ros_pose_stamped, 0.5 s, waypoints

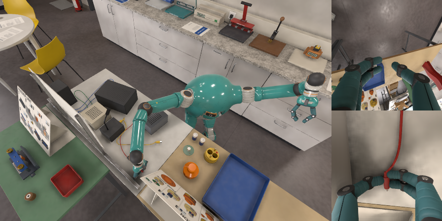R 529 -567 858, 1 1 -100, -83 55 0, 6, tips 0 -13 128, 12 8 130, -12 11 130. L 402 378 1159, 47 0 -88, 69 62 37, 20, tips 0 19 146, 12 -18 146, -12 -18 146. Base. Camera 850 -466 1931, -59 8 -81, 9 100 3
right_pose: {position: {x: 0.5295, y: -0.5666, z: 0.8583}, orientation: {x: -0.473, y: 0.881, z: 0.003, w: 0.006}}
right_gripper: {position: 0.0061}
right_thumb: {thumb_x: 0.0000, thumb_y: -0.0133, thumb_z: 0.1285}
right_index: {index_x: 0.0115, index_y: 0.0084, index_z: 0.1295}
right_middle: {middle_x: -0.0115, middle_y: 0.0112, middle_z: 0.1298}
left_pose: {position: {x: 0.4021, y: 0.3782, z: 1.1589}, orientation: {x: 0.425, y: 0.871, z: 0.106, w: 0.220}}
left_gripper: {position: 0.0203}
left_thumb: {thumb_x: 0.0000, thumb_y: 0.0194, thumb_z: 0.1456}
left_index: {index_x: 0.0115, index_y: -0.0181, index_z: 0.1465}
left_middle: {middle_x: -0.0115, middle_y: -0.0180, middle_z: 0.1461}
base: {forward: 0.0000, left: 0.0000, turn_left: 0.000}

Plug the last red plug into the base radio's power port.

right_pose: {position: {x: 0.5154, y: -0.5585, z: 0.9197}, orientation: {x: -0.449, y: 0.893, z: 0.004, w: 0.027}}
right_gripper: {position: 0.0000}
right_thumb: {thumb_x: 0.0000, thumb_y: -0.0082, thumb_z: 0.1259}
right_index: {index_x: 0.0115, index_y: 0.0042, index_z: 0.1280}
right_middle: {middle_x: -0.0115, middle_y: 0.0070, middle_z: 0.1281}
left_pose: {position: {x: 0.4025, y: 0.3776, z: 1.1589}, orientation: {x: 0.426, y: 0.871, z: 0.107, w: 0.220}}
left_gripper: {position: 0.0210}
left_thumb: {thumb_x: 0.0000, thumb_y: 0.0194, thumb_z: 0.1449}
left_index: {index_x: 0.0115, index_y: -0.0180, index_z: 0.1464}
left_middle: {middle_x: -0.0115, middle_y: -0.0184, middle_z: 0.1462}
base: {forward: -0.0001, left: -0.0001, turn_left: 0.000}
